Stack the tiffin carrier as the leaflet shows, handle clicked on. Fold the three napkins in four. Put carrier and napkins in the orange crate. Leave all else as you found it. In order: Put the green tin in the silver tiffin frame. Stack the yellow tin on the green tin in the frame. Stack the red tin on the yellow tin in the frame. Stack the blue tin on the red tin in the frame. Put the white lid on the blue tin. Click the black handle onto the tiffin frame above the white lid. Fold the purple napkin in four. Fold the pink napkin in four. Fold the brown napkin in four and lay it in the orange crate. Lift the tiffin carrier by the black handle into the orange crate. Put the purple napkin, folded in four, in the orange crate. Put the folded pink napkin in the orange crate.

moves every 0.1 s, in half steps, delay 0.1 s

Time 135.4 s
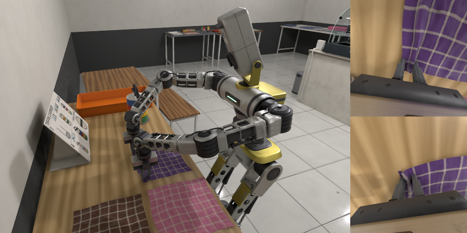C529 R443693495500600500593500536019e483605546 L463693446500600500593501536020e526621415

hold
hold
R501504502502500499495 L500504500500500500495
hold
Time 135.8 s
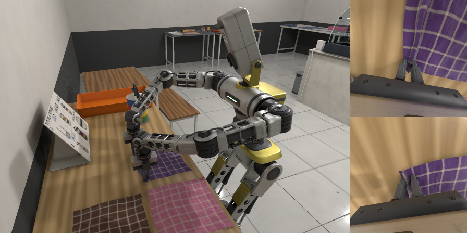C529 R443693495500600500593500536007e483605546 L463693446500600500593500536006e526621415

R501504502500500500497
hold
L499504498500500500495
hold
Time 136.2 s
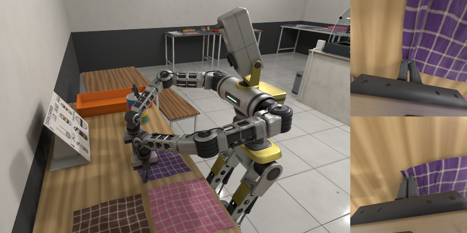C529 R443693495499600500593501536002e483605546 L463693446500600500593500536002e526621415

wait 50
R501498502 L502498499
R504490502 L503492501
R504480502 L504482500498500501500
R505472501499500503500 L507472500
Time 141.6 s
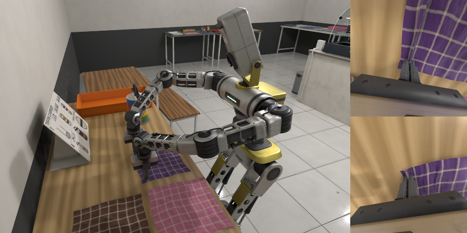C529 R444692496500600500593500536002e483604546 L463692446500600500593500536002e526621414

R511468503498500504500 L511466503499500503500
R516466504499500505500 L515464505499500505500
R520464507499500505500 L520466507497500506500
R524466509497500506500e510480541 L524468509497500506500
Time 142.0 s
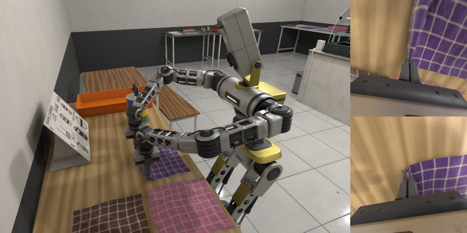C529 R445686496498600499593502536002e484599551 L465686447498600499593502536002e527617410

R527470510496500509500 L527472510497500506500
R531474510496500509500 L529474511498500508500
R533478509496500509500 L532478511496500509500
R534482510496500509500 L532480511496500509500
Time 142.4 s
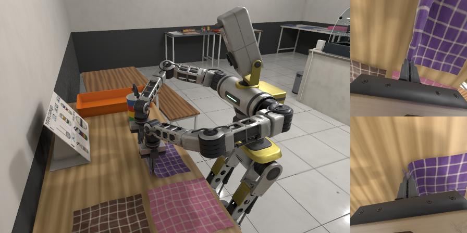C529 R452679498491600496593510536002e487594559 L471679449491600497593509536002e529612404

R535486512496500509500e515492538 L533484513497500511500
R536486514497500511500e515504542 L535488512497500511500e508482482
R538490513497500511500e516506544 L537492511495500512500
R538494513495500512500e516500535 L538494513494500510500
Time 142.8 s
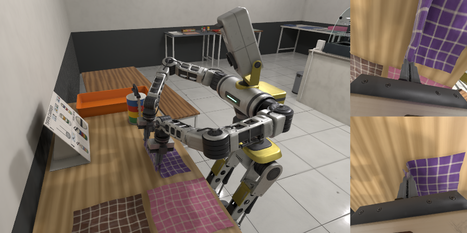C529 R459675501483598494592518535002e490592567 L478675451483598494592518535002e532609399

R537498511495500512500 L538500513494500510500
R538500513495500512500 L536502514495500512500
R538506513496500509500e514516531 L536506514495500512500
R538510513496500509500e513524530 L536508514497500511500
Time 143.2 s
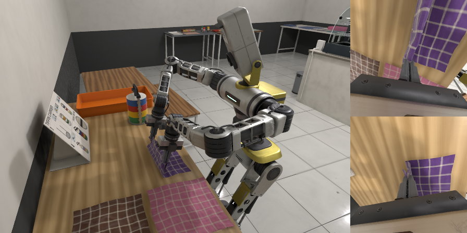C529 R467675504475596490590527535002e493593574 L486675454475596490590527535002e533607397

R535514512497500511500e512528528 L535514512496500509500
R533518513497500511500e510522522 L534518510496500509500
R532522511496500509500 L530522512496500509500
R529526511496500509500e507526517 L527526510496500509500
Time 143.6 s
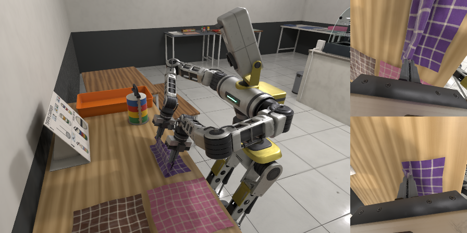C529 R475677506467594488587535534002e495598580 L494678457467594488587535534002e533608397

R526530508497500506500e506536515 L524532509497500506500
R522534506497500506500e503536505 L520536507497500506500
R514532504 L515532505
R509528504499500503500 L509528504499500503500
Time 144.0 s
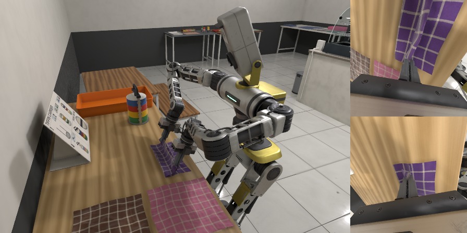C529 R480683508462591485585541533002e497604582 L499684459462591485585541533002e532612399

R505522501 L504522500
R503518501 L503516501
L500508500
hold
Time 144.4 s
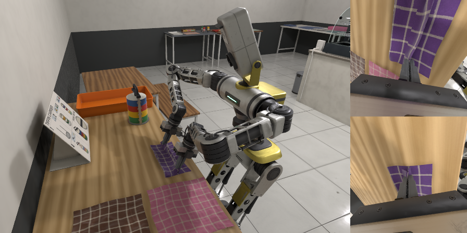C529 R481688509461591485585542533002e496607582 L500689459461591485585542533002e531616400

hold
hold
R501502502502500496500 L500500500501500497500
R501502502504500491500 L500500500504500491500
R500504500505500485500 L500502500505500485500
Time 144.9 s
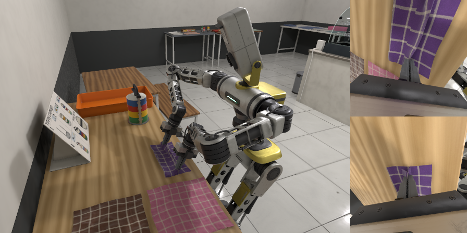C529 R482689509462591485585541533002e496607582 L500689460462591485585541533002e531616400

R500504500507500480500 L503504501508500482500
R503504501509500479500 L503504501509500479500
R503504501509500479500 L503502501509500476500
R503504501509500479500 L503502501509500476500e503496494
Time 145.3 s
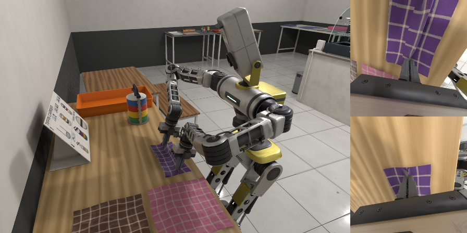C529 R482690509474596490590528535002e495605580 L501690460474596490589528535002e533616398

R503504501508500477513 L504504502509500479513
R506506503508500477500 L506504503509500479500
R511506503509500479518 L509506504509500479507
R509504504506500483500 L509504504506500483500
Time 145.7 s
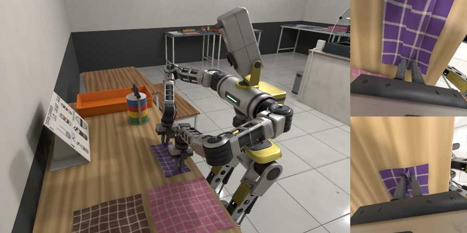C529 R483691509490599496593511536015e493604576 L502690460490599496593511536015e533616398

R506502503504500486500 L508502502505500488500
R504502502503500494500 L504500502503500494500
hold
hold
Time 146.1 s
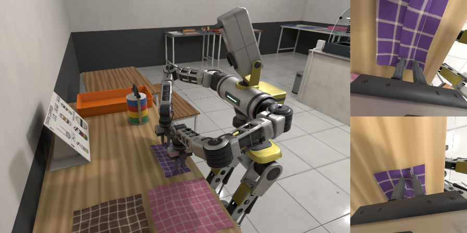C529 R484691510500600500593500536022e492604574 L503691461500600500593500536022e533618397

hold
R509500504 L500502500
R516500507 L500504500
R515502505 L502504499
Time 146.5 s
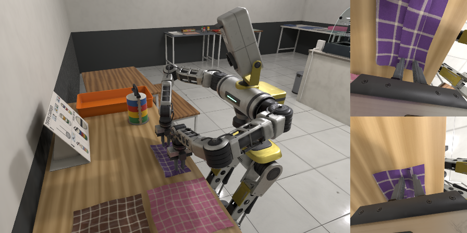C529 R485691510500600500593500536022e492604575 L503691461500600500593500536022e533618397

R511504503 L503504501
R512504505 L508504502
R515502505 L515502505
R517500506e502492503 L520500507
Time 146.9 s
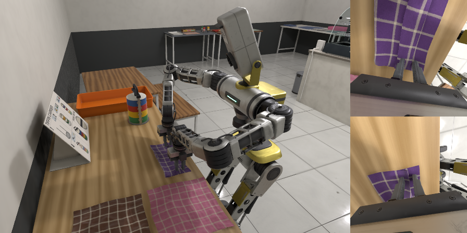C529 R487692511499600500593501536022e492604576 L503692461500600500593500536022e533618397

R517500506e502494503 L520500507
R516500507 L518500508
R516500507 L517500506
L512500505
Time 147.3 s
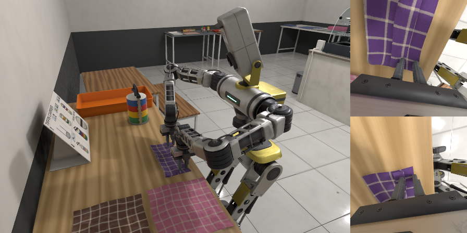C529 R491692513499600500593501536022e493604577 L508692462500600500593500536022e534619397

hold
hold
hold
R489492497 L488492495
R480486493 L476484491
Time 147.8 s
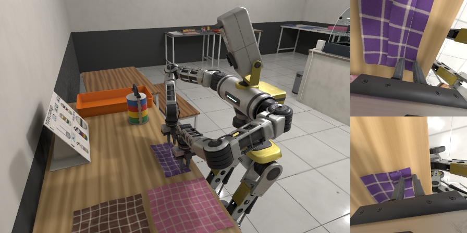C529 R493692513500600500593500536022e493604577 L509692463500600500593500536022e534619397

R482488492 L467488487
R487498494 L465496488
R494508497 L476506491
R500512500 L492512498
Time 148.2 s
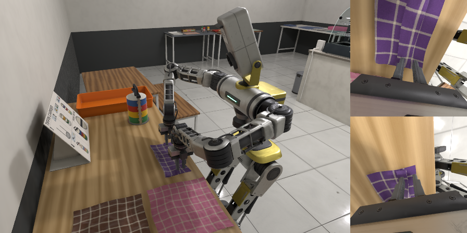C529 R489690512499600500593500536022e493603576 L504690461500600500593500536022e534618397

R501512502 L500512500
R500508500 L500508500
hold
R500502500 L500502500
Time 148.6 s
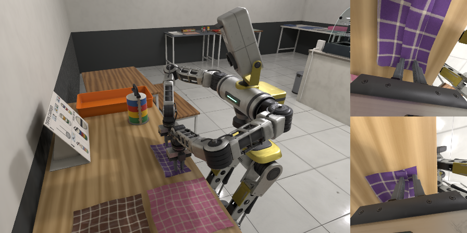C529 R489692512500600500593500536022e493604576 L502692460500600500593500536022e534619398

hold
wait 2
R500502500 L500502500
L501502502
R505502501 L506502503
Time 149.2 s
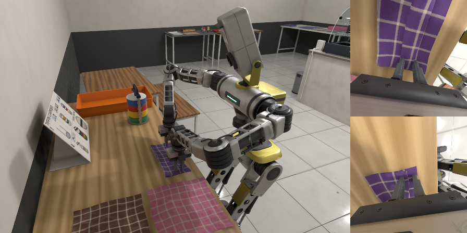C529 R489692512499600500593501536022e492604576 L502692460500600500593500536022e534619398

R512502505 L512502505e498494501
R517502506 L516502504
R518502508 L517502506
R518502508 L520502507
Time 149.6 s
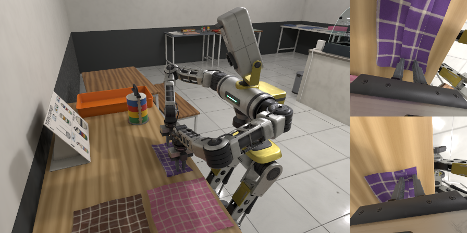C529 R491693513499600500593501536022e493604577 L505692461499600500593500536022e533618398

R517502506 L517502506499500498500
R512502505 L512502505
hold
hold
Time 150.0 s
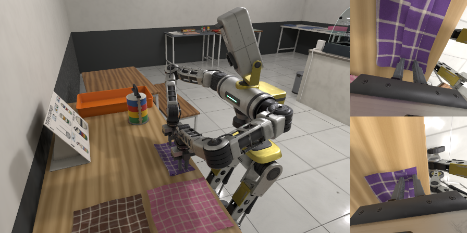C529 R494693514499600500593501536022e494605578 L507692462500600500593500536022e533618398

hold
R500492500 L500494500
R497486499499500498487 L496486498500500500490
R476486491 L474486492500500500487
R459494485502500499500 L457494486
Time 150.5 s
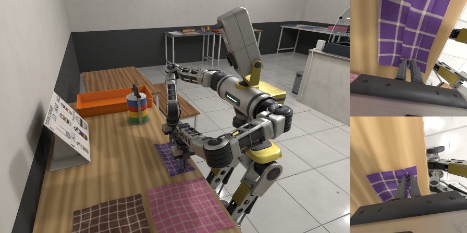C529 R494691514500600500593500536011e494604579 L507691462500600500593500536011e533618397

R467504487 L465504488
R488512495 L487510494
R500512500 L500512500
R500512500e496496493 L500512500
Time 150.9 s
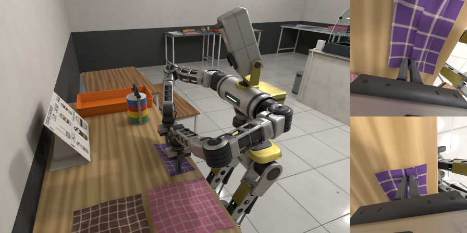C529 R488691511500600500593500536008e492604576 L501691460500600500593500536007e533618398

Re497496495 L500508500
hold
hold
hold
R500504500499500498507 L500504500500500500511
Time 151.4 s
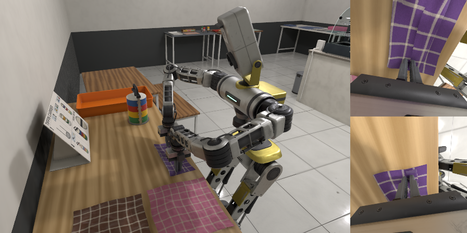C529 R488693511500600500593500536008e492604575 L501692460500600500593500536008e533618398

hold
hold
hold
R501504502500500500508 L500504500500500500511
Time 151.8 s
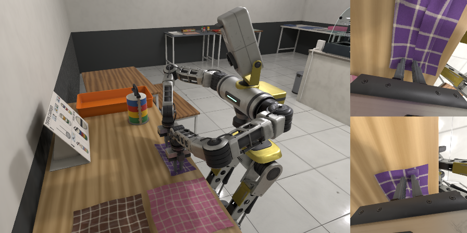C529 R488693511501600500593499536015e492604575 L501692460500600500593500536018e533618398

hold
L502504499
hold
R501504502500500500508 L502504499500500500511
hold
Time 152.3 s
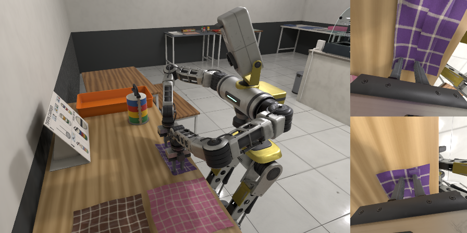C529 R488693511501600500593499536023e492604575 L501692460500600500593500536029e533618398

hold
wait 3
R501504502501500497500 L502504499501500497500
R503502501501500495507 L502504499502500496509
R500502500 L497504499
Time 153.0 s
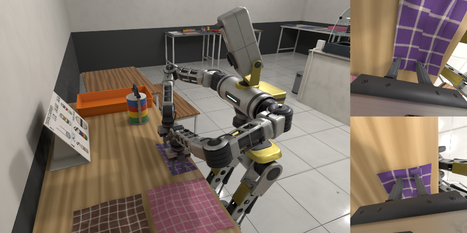C529 R488693511502600500593498536030e492604575 L501692460501600500593499536042e533618398

R495504499500500500512 L494504497500500500509
R492504498 L491504496
R492504498 L490504494
hold
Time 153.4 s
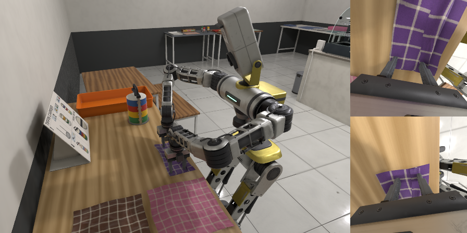C529 R488693511502600501593498536044e492604575 L500692460501600501593499536058e533619398

hold
hold
R499496498
R497488499500500500490
R494490497500500500490
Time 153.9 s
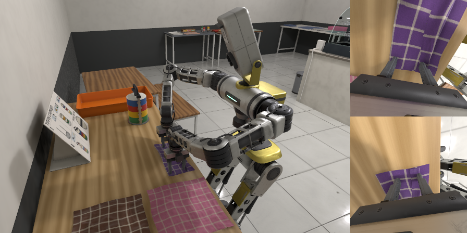C529 R487692511502600501593498536044e492604574 L500692459501600501593499536058e533619398

R491496496500500500488
R492504498
R497510499
R500512500
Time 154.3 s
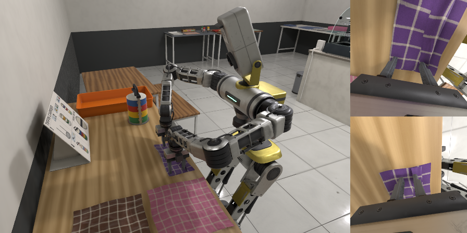C529 R486691510502600501593498536024e492604574 L500692459501600501593499536058e533618398

R500510500
R500506500
hold
hold
R496504498500500500508 L495504499500500500509
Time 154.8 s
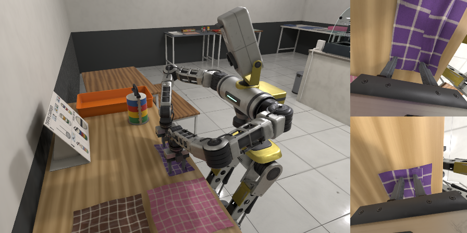C529 R486693510502600501593498536024e491604574 L500692459501600501593499536058e533618398

R492504498500500500517 L491506496500500500518
R489504497 L488506495
R489504497500500500509 L490506494500500500509
R488504495 L490506494
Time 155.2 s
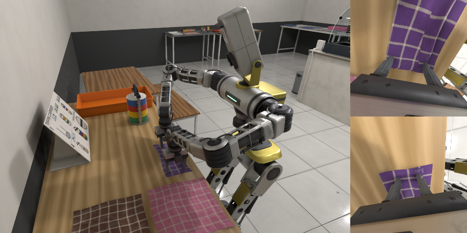C529 R484693510502600501593498536049e491604573 L498692459501600500593499536084e533619399

R489504497500500500509 L490504494500500500510
R489504497 L488504495
R491504496 L488504495
R494504497500500500500
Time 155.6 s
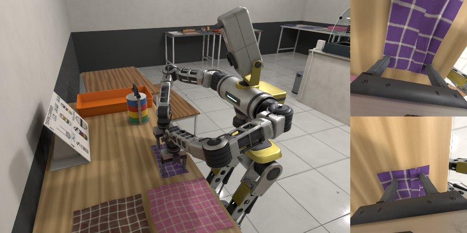C529 R482693509501600501593499536058e491604572 L496692458500600500594500535094e533619399

hold
hold
hold
R498490501 L500490500
R496478500500502500490 L498480497501500497470
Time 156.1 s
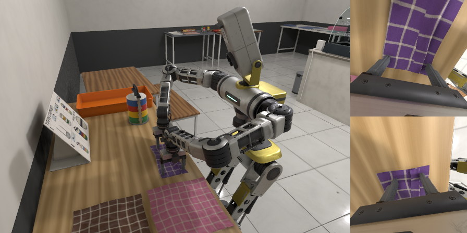C529 R482693509501600501593499536058e490604572 L495692458500600500593500536094e533619399

R474478494498506501488 L482478489500504500500
R452488489499510503486 L467488482498510501460
R438498485 L456496479500508500470
R444502486e488498472 L457502481500504500500e493494511
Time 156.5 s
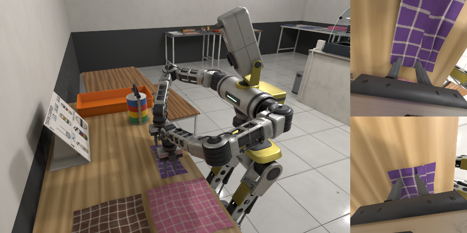C529 R475689507500600500595500532034e490603572 L490689455500600500595500531034e532617399

R465506492 L474506487
R486510496 L491510496
R497514499 L500514500
R500514500 L500514500
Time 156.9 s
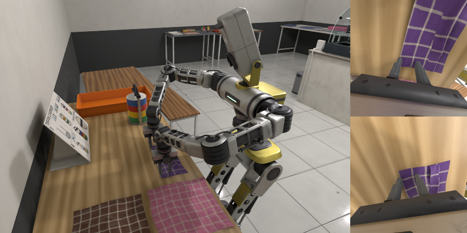C529 R468690506500600500595500532034e489603567 L486690453500600500595500531034e532617400

R500512500 L500512500
R500510500 L500510500
R500506500500502500500 L500506500
hold
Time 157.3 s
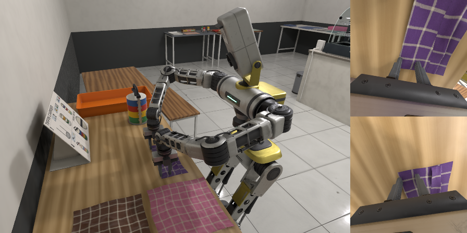C529 R468693506500600500595500532034e488605567 L486692453500600500595500531034e532618401

hold
R500502500500500500493 L500504500500500500493
hold
hold
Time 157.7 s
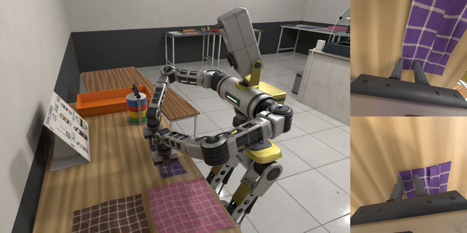C529 R468693506500600500595500531027e488605567 L486692453500600500595500531028e531618401

hold
R500502500500500500493 L500504500500500500493
hold
R500502500500500500493 L502504499500500500493
hold
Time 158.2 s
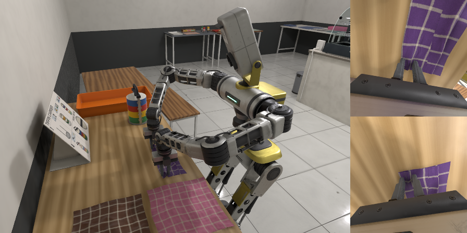C529 R468693506500600500595500531020e488605567 L486692453500600500595500531021e531618401

hold
R500504500500500500495 L500504500500500500494
hold
hold
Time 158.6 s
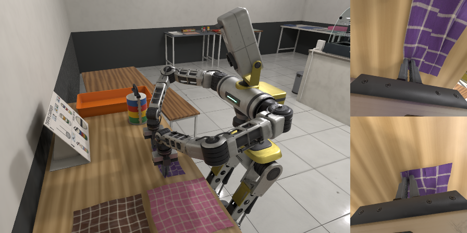C529 R468693506500600500595500531007e488605567 L486692453500600500595500531006e532618401

R501502502500500500495 L502504499500500500495
hold
hold
hold
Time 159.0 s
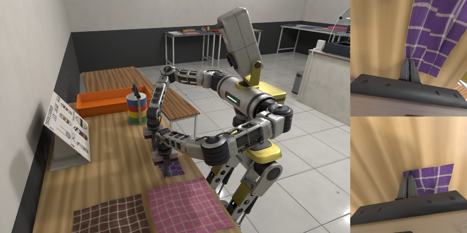C529 R468693506500600500595500531002e488605567 L486692453499600500595501531002e532618401

R503498501 L502498499
R504490502 L504492500
R505480501 L507482500
R508472502 L508472502
R514468504 L511466503
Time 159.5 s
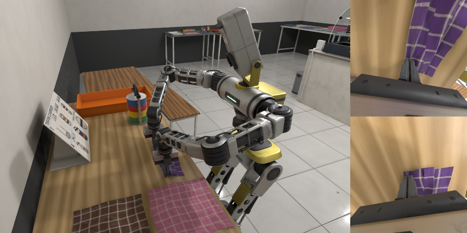C529 R469691506500600500595500531002e489604568 L487691453500600500595500531002e532617400

R515462505 L515462505
R517460506 L520460507
R520462507 L520462507
R524464505 L523464508
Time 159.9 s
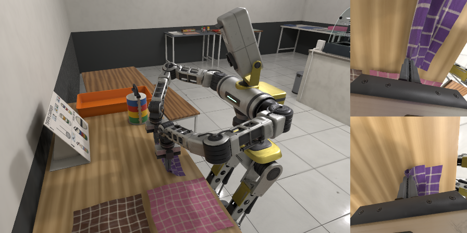C529 R472683507499600500595500531002e490600572 L490683454499600500595501531002e533613398

R523464508 L523464508
R523464508 L525464507
R523464508e512480516 L523464508e503474494
R522470506e510482513 L520468507
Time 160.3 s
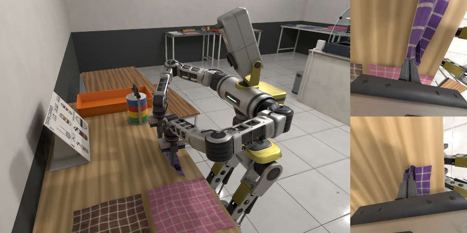C529 R477675509499600500595501531002e493597575 L495675456499600500595501531002e534609396

R517476506e508488509 L517474506
R512482505 L512482505
R509486504 L508488502
L505494501
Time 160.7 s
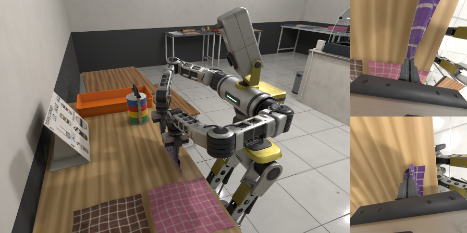C529 R481669510500600500595500531002e495594578 L498669457500600500595500531002e534605395

hold
hold
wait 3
R496502498 L495502499
R491504496 L489504497
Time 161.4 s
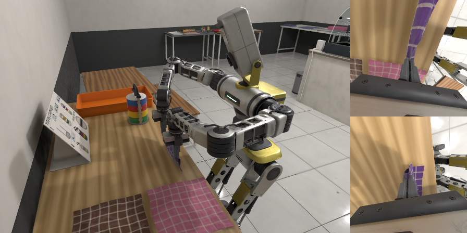C529 R482669510500600500595500531002e495594578 L499668457500600500595500531002e534605395

R483508494 L483508494
R477510492 L477510492
R472512491 L472514491
R469516490 L469516490
